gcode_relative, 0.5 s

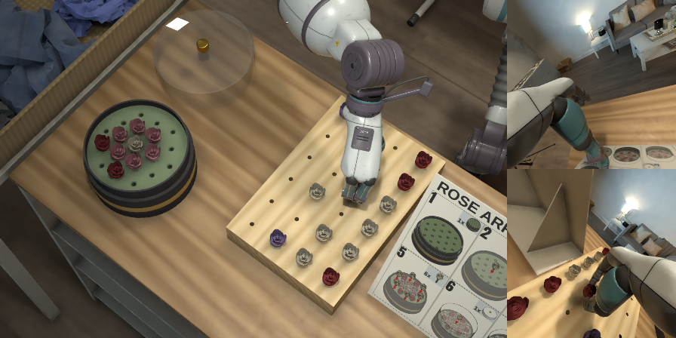R 547 -376 85, 1 0 -100, 100 5 1, 16, tips 21 32 153, 23 82 155, 9 54 92. L 831 -53 295, 0 0 -100, -100 0 0, 119, tips 21 13 152, 30 -130 154, 6 -130 154. Camera 1223 -335 1441, -43 -16 -89, -30 95 -3

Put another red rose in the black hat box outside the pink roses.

T1 G91 G1 X0.3 Y-0.1 Z17.8 A0.0 B0.0 C0.0 S0.3
T1 M100 (thumb) 1.4 6.7 -1.9
T1 M100 (index) 1.2 -7.5 -2.9
T1 M100 (middle) 0.1 0.4 -5.1
